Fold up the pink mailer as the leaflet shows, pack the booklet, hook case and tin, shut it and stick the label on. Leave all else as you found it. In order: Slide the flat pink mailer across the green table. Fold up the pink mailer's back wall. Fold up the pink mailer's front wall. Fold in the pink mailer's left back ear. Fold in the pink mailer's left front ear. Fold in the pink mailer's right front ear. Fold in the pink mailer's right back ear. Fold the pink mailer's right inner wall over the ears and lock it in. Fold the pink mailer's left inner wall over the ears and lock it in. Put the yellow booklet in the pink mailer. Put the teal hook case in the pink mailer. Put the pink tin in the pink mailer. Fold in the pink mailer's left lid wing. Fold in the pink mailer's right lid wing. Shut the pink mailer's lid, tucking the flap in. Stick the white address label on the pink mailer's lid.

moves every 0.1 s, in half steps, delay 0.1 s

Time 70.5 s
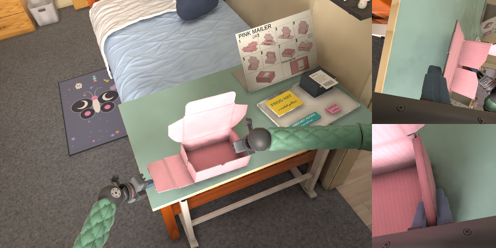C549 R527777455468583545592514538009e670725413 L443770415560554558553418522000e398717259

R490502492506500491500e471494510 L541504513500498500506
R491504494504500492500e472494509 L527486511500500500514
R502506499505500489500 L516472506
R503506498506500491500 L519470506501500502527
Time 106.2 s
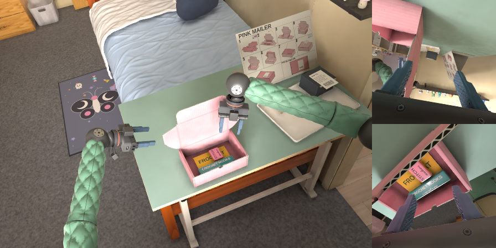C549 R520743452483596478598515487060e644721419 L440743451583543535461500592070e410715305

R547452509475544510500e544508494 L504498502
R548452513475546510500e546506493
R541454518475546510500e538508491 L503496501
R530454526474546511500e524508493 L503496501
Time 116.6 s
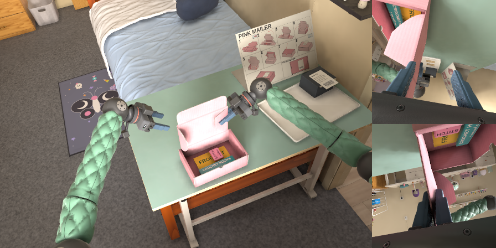C549 R509744464419542460545500410008e645750403 L457725455565571527462500592060e409697312

L520458525479500551500
L528462527479498551500
L549472529481498547500e563424592
L575482531484500540500e576436596
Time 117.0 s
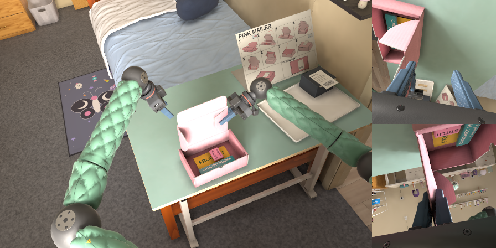C549 R509744464419542460545500410008e645750403 L460717460538591516461500592060e416678327

L594496530484502537500e587456598
L602504529487500533500e593466596
L595508525489500530500e592474587
L577502517491500526500e581478573
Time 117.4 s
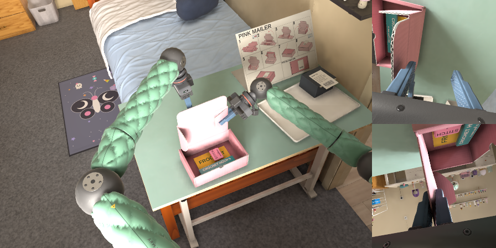C549 R509744464419542460545500411008e645750403 L478716467512599505461500592060e431666344

L549502498e546488539
L526502477498500504500e512502511
L509502464e495510496
L511504463e491508494
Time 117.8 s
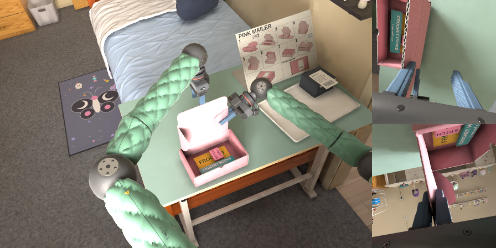C549 R509744464419542459545501411008e645750403 L490716467499600500461500592060e439663351

L514512464e491514494
L515516465e492510491
Re490496510 L515530465
L511536470499500498480
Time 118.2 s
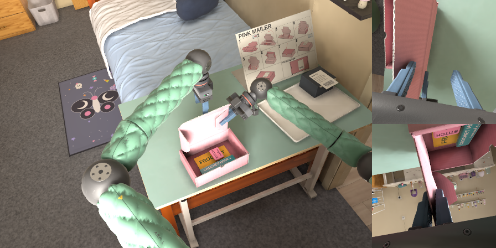C549 R509744464419542459546502411008e645750403 L493718460499600500461499592060e435663348

L510540472
L510546469500502500478
L505540479
R502500499499502498528 L500534490
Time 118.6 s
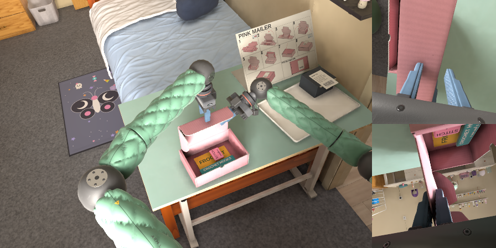C549 R509744464419542459545501411008e645750404 L495724456500600500461500592037e432666345

R505500497496510498500 L499522496
R511500495497516499540
R529500497499512498540
R542500501499506498538
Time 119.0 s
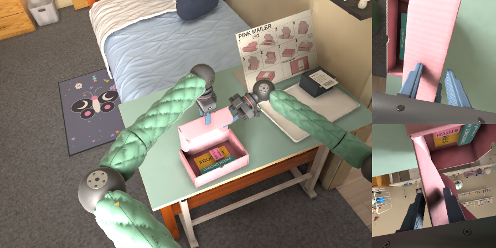C549 R511744463417542464540501408042e648751402 L495728455499600500461500592038e432668345

R550500509
R551500514
R550500524
R543502531500498500540
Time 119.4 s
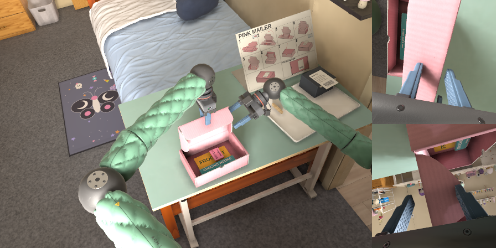C549 R521744466416542465538500408069e656752401 L495728455499600500461500592038e432668345

R536508556500500500540
R523518576501498497520
R499526576508492487500
R474532564515486475500
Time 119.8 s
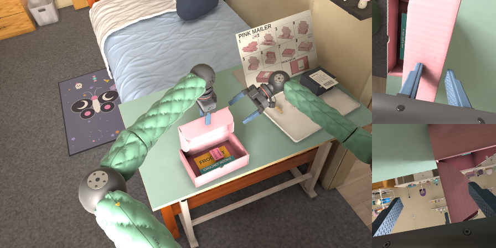C549 R528747480418544464540500408110e655748404 L495728455499600500461500592038e432668345

R454538549519482465500
R444540536520480459500
R435542511517484469500
R424546489512492482500
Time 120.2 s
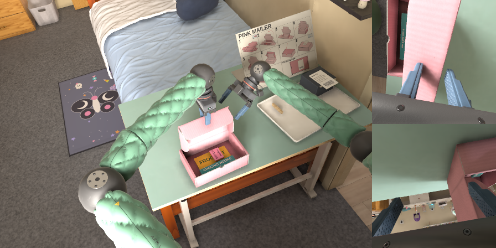C549 R520754489433564461551500414110e637733414 L495728455499600500461500592038e432668345

R419552471e420492500
R418548462501500497500
R419550456
R422550457
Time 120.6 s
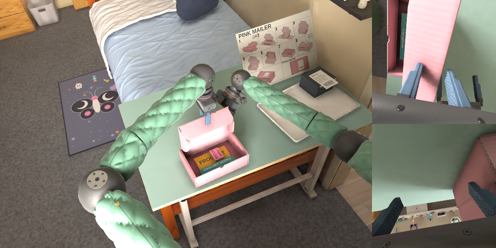C549 R503764485440570461554500416110e622731414 L495728455499600500461500592038e432667345

R438544455
R459532458
R485516474
hold
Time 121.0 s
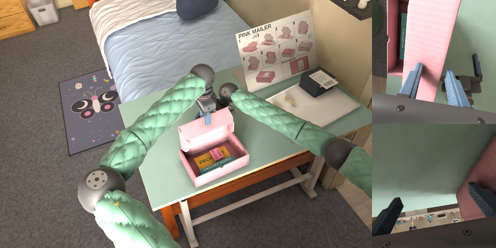C549 R489774475441571461554499416110e614736410 L495728455500600500461500592038e432667345

R501500497
hold
hold
hold
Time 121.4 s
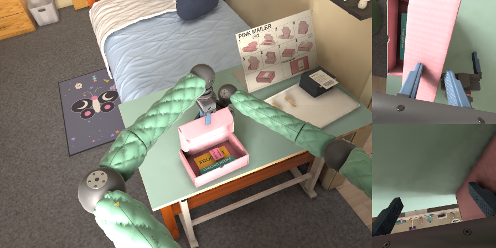C549 R488774475441570461554499416110e614737409 L495728455500600500461500592038e432668345

L504512485500496500500
L510520472500494500500
L516528460
L518532456503498501506
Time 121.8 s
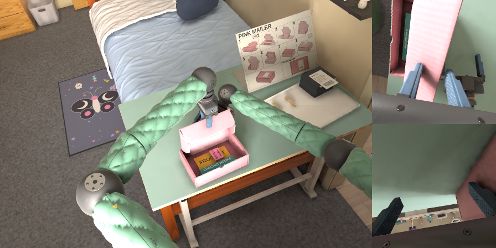C549 R488774475441570461554499416110e614737409 L497729451500600500459500591038e431668344

L520538452507500503500
L519544453511500505509
L518550459513500505500
L516550463516500506504e485516486
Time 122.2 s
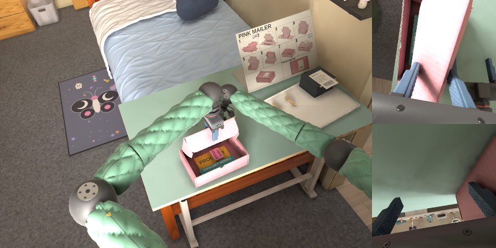C549 R488774475441570461554499416110e614737409 L501736442497600505459494591048e426671340

L513552467518500509500
L512550472521500510497
L512548475525502512500
L510544479529502514495
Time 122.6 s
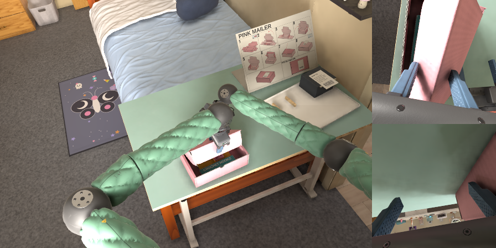C549 R488774475441570461554499416110e614737409 L504746435490597520460478589051e422674335

L510534483527500511500
L508530487520500508500e493570486
L506528488515500507500e496598483
L503528491509500503500e500586486
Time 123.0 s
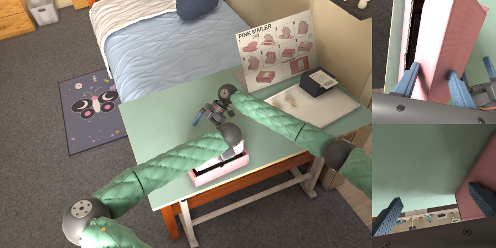C549 R488774475441570461554499416110e614737409 L505753432483591537462459583048e420681332

L501518494e503548493
R503500498 L502510496498500501514
L503506491487500495500
L507504485472500488527
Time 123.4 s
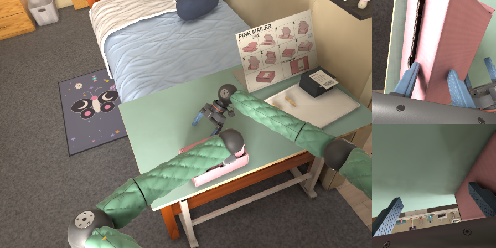C549 R488774475441571461554499416110e614737409 L506756431482591538463458583058e419692330

L509508482465500485500
L511514480465500485500
L509522482468500485500e516514516
L506524488474500487500e515512514
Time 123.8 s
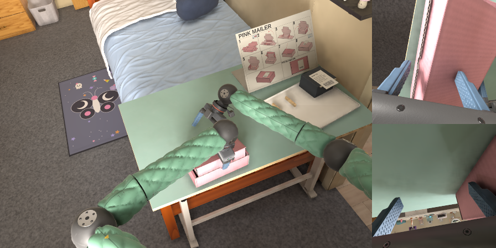C549 R488774475441571461554499416110e614737409 L507757428492598516459482590075e421693331

L503526493482500491500
L502526496489500495500
L503524498493500497500
L502518499497500499500
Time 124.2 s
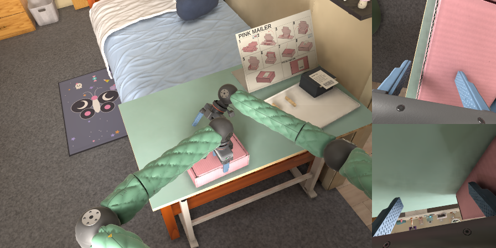C549 R488774475441571461554499416110e614736409 L507763427498600504459496591075e423696333

L502510499
hold
hold
R521484510504498502460 L499486498499500498460
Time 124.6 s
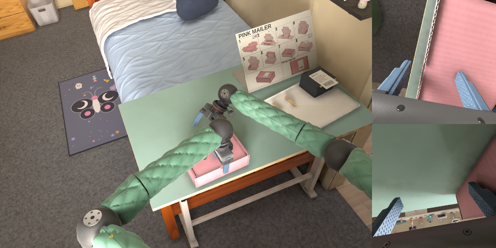C549 R488774475441571461554499416110e614736409 L507764427498600504459496591075e423697333

R542466522508496504460 L496464501499500498460
R564448533511494505460 L485454510498500501460
R577438537512494506460e546472522 L474460515498500501475
R589434541513492508469e556470522 L464470522
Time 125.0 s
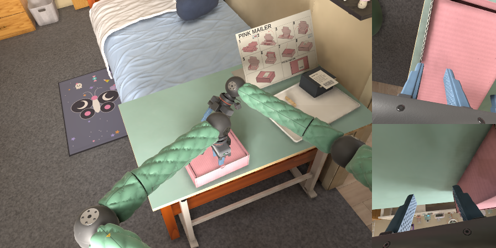C549 R496767480440571463556505417062e621735411 L506758428498600503459496591035e422694333

R597434538516490509500 L457476525499500498500e499486503
R593440526528482512500 L457480525497500499500e501482504
R595446517545474515500 L454480525497500499500
R595454507552470515500 L458482524
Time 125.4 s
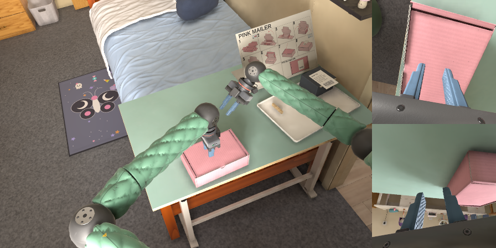C549 R516753488438572469562521425031e638731415 L497752433499600502459498591031e421690332

R597458504555468516500 L457480525
R598462501555466516500 L460482523500500500500
R598466501553466514500 L465484519
R595476505553468510500 L479490512499500498500
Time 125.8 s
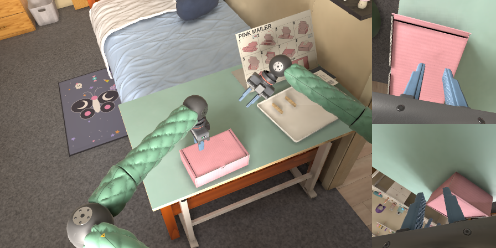C549 R536744489435574484572554457031e661732412 L487748439499600501459499591031e420688331

R593484509554468504500e580490482
R592494510557466498500e575484482
R591502513558466492500e570484481
R588508512556466490500
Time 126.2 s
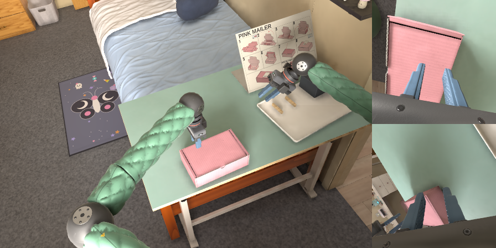C549 R559740492435576500576565506031e682730407 L485746441500600500459500591031e420687331

R591508515558466489500
R589508516556468490500
R588510515556468490500
R590510514558466489500
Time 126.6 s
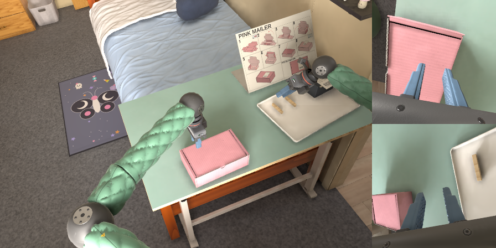C549 R579742495438577518573547549031e699728400 L485746441500600500459500591031e420687332

R587508513555466489500
R585508514552468481500 L498502497
R582508514548468472500e549470479
R582508514548468467500
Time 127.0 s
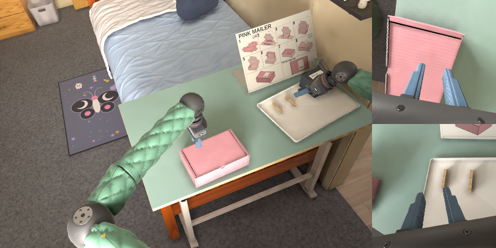C549 R597744499441574533560513579031e715725391 L485746441500600500459500591031e420687331

R585506514549468466500
R584508513549468466500
R582508514548470467500
R582508514548470467500
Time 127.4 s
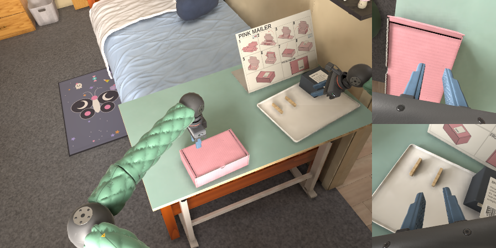C549 R616745503450573547537470588031e727718384 L485746441500600500459500591031e420688331

R582508514548470464500
R576510516547470465500
R571512519547470465500
R574518529543472463500
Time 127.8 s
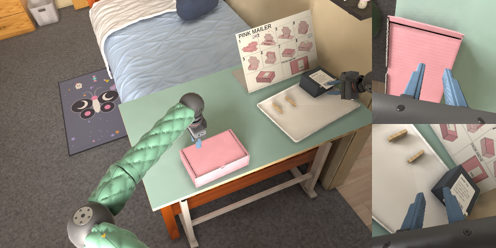C549 R633747507455566561505434575031e738711376 L485746441500600500459500591031e420688331

R576522540537474462500
R562522540529480468500
R543518531522486475500
R522508514513492487500
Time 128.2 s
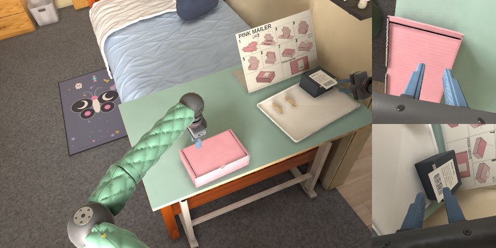C549 R647752515459560569475420555031e742707373 L485746441500600500459500591031e420688331

hold
hold
R498498497
hold
hold
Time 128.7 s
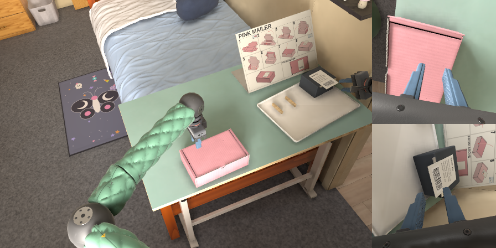C549 R649753516460559570471419551031e742707373 L485746441500600500459500591031e420688331

R498498497 L498500497
R495498496
L498500497
hold
hold
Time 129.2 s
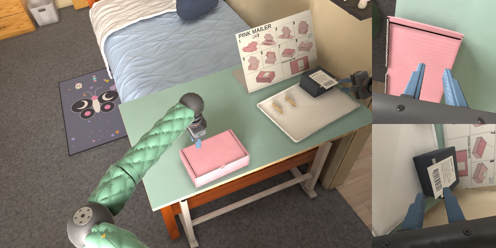C549 R649752516460559570471419551031e742707373 L485746441500600500459500591031e420688331

R494516512520502511500
R488532525535502519500
R483538529535500519500
R482526530526500513500
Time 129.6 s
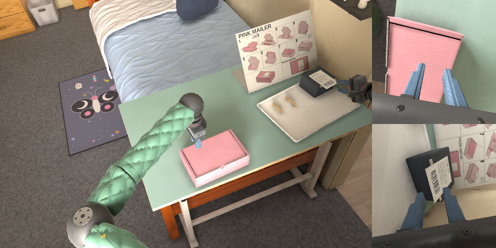C549 R647757520456544578479410538031e741713372 L485746440500600500459500591031e420688331

R478518532515500507500
R478508532505500504469
R488496521 L498500497
R495496503
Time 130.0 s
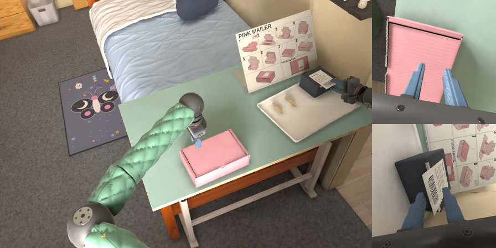C549 R643760527454534582483406530018e734722374 L485746441500600500459500591031e420688331

R499496496
R500500493
hold
hold
hold
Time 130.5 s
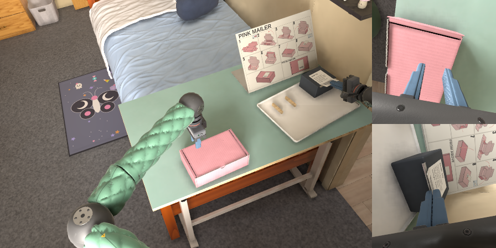C549 R643759528454534582483406530000e733722375 L485746441500600500459500591031e420688331

R494476502495500496500
R490452510491500494500
R483434514488500494500
R479440512485500493500
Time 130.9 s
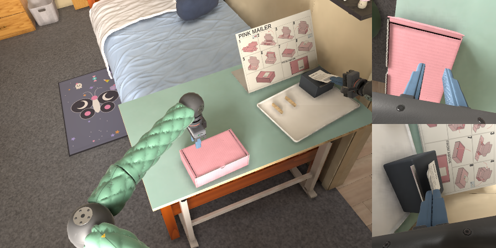C549 R642754529454537581481407532000e734718378 L485746440500600500459500591031e420688331

R468440503487500495500
R450446491488498496500
R426454473488494496500
R407462460487492499500
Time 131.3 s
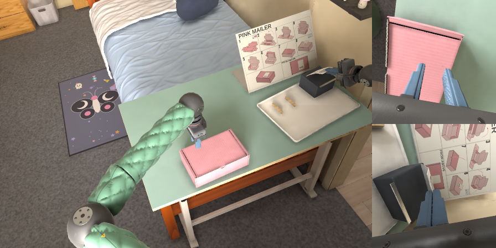C549 R633741530455548576477412542000e731711383 L485746441500600500459500591031e420688331

R394468449489492502500
R394476442491494501500
R399486434492496498500
R399492427493498497500
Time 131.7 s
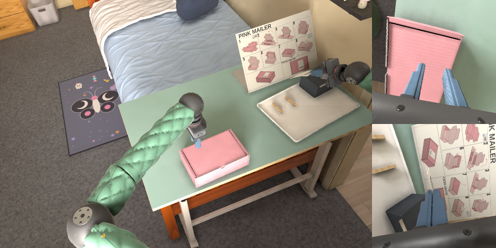C549 R612735519452553569475416548000e726712388 L485746441500600500459500591031e420688331

R403498423497500495500
R405502422497502495500
R406504419497502495500
R404504420497500495500
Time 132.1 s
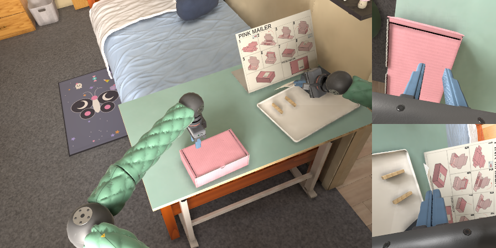C549 R591734503454557568473418551000e719717391 L485746441500600500459500591031e420688331

R407502421497500495500
R405502422497500495500
R404504420497502495500
R405504422
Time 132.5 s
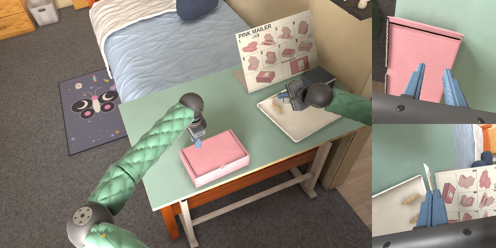C549 R573735488456560567470420552000e709723396 L485746441500600500459500591031e420688331

R407506421502504499500e428534525
R404508418506504501500
R406510419508506502500
R407514421509508503500
